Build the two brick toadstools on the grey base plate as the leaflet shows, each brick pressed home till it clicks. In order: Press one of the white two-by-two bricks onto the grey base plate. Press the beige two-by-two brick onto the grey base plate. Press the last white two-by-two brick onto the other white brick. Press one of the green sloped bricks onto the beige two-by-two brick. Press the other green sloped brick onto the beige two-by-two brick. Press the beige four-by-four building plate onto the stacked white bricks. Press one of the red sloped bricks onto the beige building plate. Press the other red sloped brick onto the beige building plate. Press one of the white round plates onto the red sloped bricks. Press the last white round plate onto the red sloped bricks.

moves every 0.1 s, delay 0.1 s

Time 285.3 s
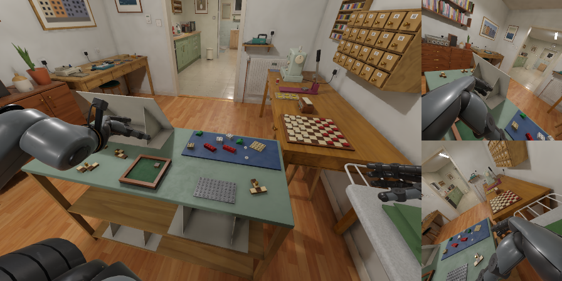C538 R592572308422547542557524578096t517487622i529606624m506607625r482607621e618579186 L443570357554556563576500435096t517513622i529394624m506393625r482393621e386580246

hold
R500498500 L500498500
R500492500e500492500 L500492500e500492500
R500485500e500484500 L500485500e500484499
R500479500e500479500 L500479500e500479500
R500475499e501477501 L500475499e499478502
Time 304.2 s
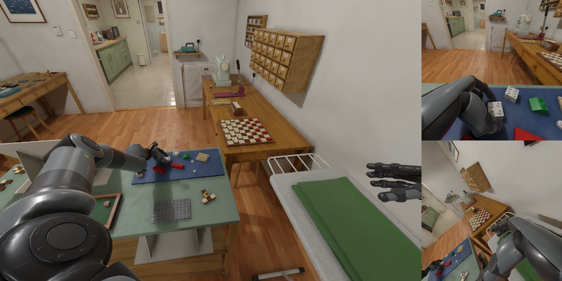C538 R592572307422547542557524578096t517487622i529606624m506607625r482607621e618579186 L435663424558580514539487409021t517479624i526428625m506456575r487460567e419568324

Lt500496500i500505500
Lt500496500i500505500
Lt500494499i499506499
Lt501483495i499516494m500500497r500500497
Lt503472491i498526489
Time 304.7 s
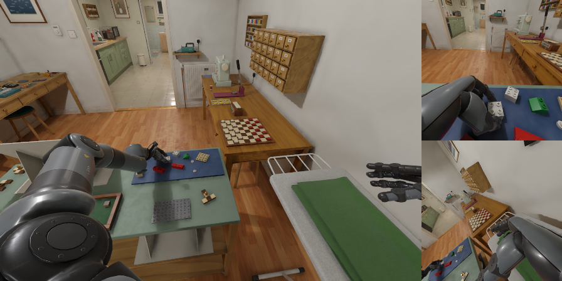C538 R592572307422547542557524578096t517487622i529606624m506607625r482607621e618579186 L435663424558580514539487409015t517476624i525433625m506456575r487460567e419568324

Lt504470490i498528488m500500497r500500497
Lt505470490i498529488m500500497r500500497
Lm500500497r500500497
Lm500500497r500500497
Lt507470489m500500497r500500497
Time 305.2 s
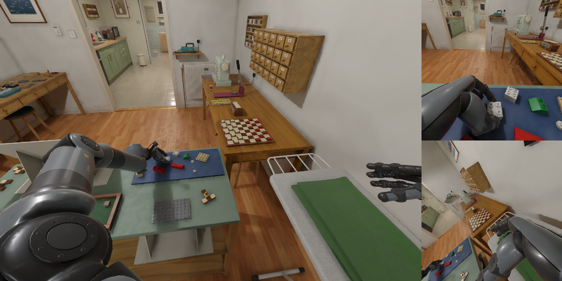C538 R592572307422547542557524578096t517487622i529606624m506607625r482607621e618579186 L435663425559580514539487409013t514474623i525434625m506456569r487460561e419568324

hold
L500495500m500500497r500499497
L500485500
L501478496i498529487m500500497
L504477488t508471490r500499499
L507477483500501499500
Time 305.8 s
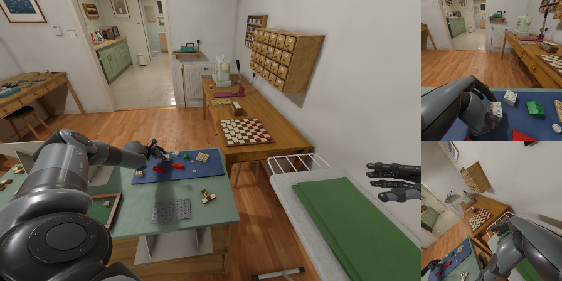C538 R592572307422547542557525578096t517487622i529606624m506607625r482607621e618579186 L435658424558580514539487409013t514474623i525434625m506456565r487459557e415564322

L508479480
L510486476500501500500
L510491474500502500500
L512493471
L515496464
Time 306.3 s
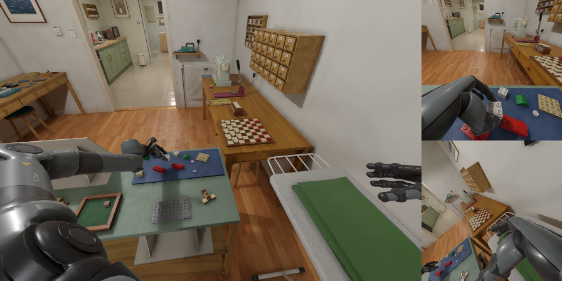C538 R592572307422547542557524578096t517487622i529606624m506607625r482607621e618579186 L440649412558580513538487408013t515474623i525434625m506456564r487458557e400563308

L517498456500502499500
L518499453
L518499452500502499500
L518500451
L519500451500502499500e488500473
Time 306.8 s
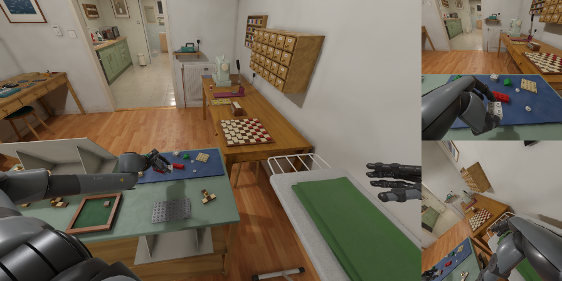C538 R592572308422547542557524578096t517487622i529606624m506607625r482607621e618579186 L449648389558580512535488407013t515474623i525434625m506456564r487458557e390564293

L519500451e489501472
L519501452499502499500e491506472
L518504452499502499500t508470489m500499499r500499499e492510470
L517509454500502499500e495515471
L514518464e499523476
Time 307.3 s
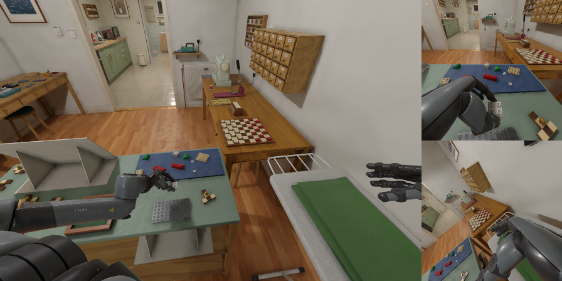C538 R592572307422547542557524578096t517487622i529606624m506607625r482607621e618579186 L459648363559580510533487406013t515474623i525434625m506456564r486458557e384566276

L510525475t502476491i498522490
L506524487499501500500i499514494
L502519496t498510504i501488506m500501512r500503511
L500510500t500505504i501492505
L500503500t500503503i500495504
